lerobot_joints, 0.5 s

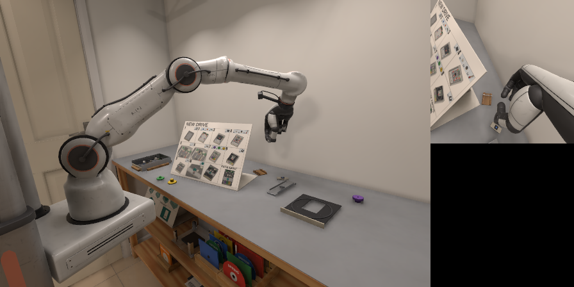R joints 38 50 52 12 90 -102, 699 -310 177, -9 14 -99, 85 52 0, 4, tips 24 48 155, 25 85 157, 9 62 105, -14 57 94, -30 55 85. Torso joints 485. Base. Camera -239 -644 419, 81 54 -23, 54 -84 -7
{"j1.pos": 37.8, "j2.pos": 49.6, "j3.pos": 51.7, "j4.pos": 12.0, "j5.pos": 90.4, "j6.pos": -101.6, "grip.pos": 3, "thumb_x.pos": 24.0, "thumb_y.pos": 48.4, "thumb_z.pos": 155.0, "index_x.pos": 25.3, "index_y.pos": 85.0, "index_z.pos": 156.7, "middle_x.pos": 9.0, "middle_y.pos": 61.5, "middle_z.pos": 105.5, "ring_x.pos": -13.9, "ring_y.pos": 56.8, "ring_z.pos": 93.8, "little_x.pos": -30.0, "little_y.pos": 55.5, "little_z.pos": 84.8, "t1.pos": 485.1, "forward.pos": 0.0, "left.pos": 0.0, "turn_left.pos": 0.0}

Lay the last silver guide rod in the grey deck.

{"j1.pos": 33.2, "j2.pos": 68.1, "j3.pos": 34.2, "j4.pos": 9.9, "j5.pos": 98.1, "j6.pos": -115.0, "grip.pos": 3, "thumb_x.pos": 24.0, "thumb_y.pos": 48.5, "thumb_z.pos": 155.0, "index_x.pos": 25.9, "index_y.pos": 84.9, "index_z.pos": 156.7, "middle_x.pos": 8.8, "middle_y.pos": 61.6, "middle_z.pos": 105.7, "ring_x.pos": -13.7, "ring_y.pos": 56.6, "ring_z.pos": 94.0, "little_x.pos": -29.5, "little_y.pos": 55.4, "little_z.pos": 84.7, "t1.pos": 485.2, "forward.pos": 0.0, "left.pos": -0.2, "turn_left.pos": 0.0}
